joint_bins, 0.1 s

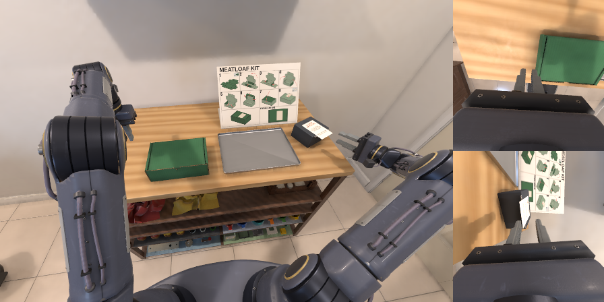R joints 56 43 -3 67 -103 -76 -35, 535 -570 103, 88 44 -17, 15 8 98, 30. L joints -29 46 -61 59 20 85 -19, 574 274 182, 3 0 -100, 1 -100 0, 12. Torso joints 470. Base. Head -8 47. Camera 52 -13 624, 67 -9 -73, -14 -99 0

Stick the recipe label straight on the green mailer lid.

123 133 129 125 130 133 127 69 128 128 128 128 128 128 128 27 128 128 128 128 128 128
